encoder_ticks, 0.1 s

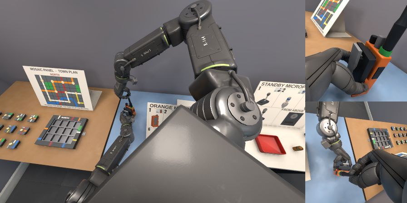R joints 105 50 -126 110 -83 49 156, 447 -206 247, -9 -36 -93, 22 90 -37, 3, tips 13 30 104, 19 43 104, 5 49 105, -8 36 47, -18 35 43. L joints 25 -3 -78 59 -49 -36 159, 458 -184 47, 28 -78 -56, -94 -34 0, 52, tips 14 -8 104, 21 -73 105, 6 -72 106, -9 -36 47, -18 -35 42. Torso joints 879. Base. Head -45 57. Camera 101 -51 736, 38 -39 -84, -71 -70 0
3240,2620,610,3294,1109,2609,3825,3,13,30,104,19,43,104,5,49,105,-8,36,47,-18,35,43,2328,2013,1158,2714,1490,1634,3852,52,14,-8,104,21,-73,105,6,-72,106,-9,-36,47,-18,-35,42,879,0,0,2048,1532,2697

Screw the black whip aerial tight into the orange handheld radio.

3239,2617,611,3290,1111,2612,3824,6,13,28,105,20,45,104,5,51,105,-8,36,47,-18,35,43,2328,2010,1157,2704,1488,1638,3857,37,13,-45,94,19,-52,103,5,-55,102,-9,-36,46,-18,-35,42,879,0,0,2048,1534,2696
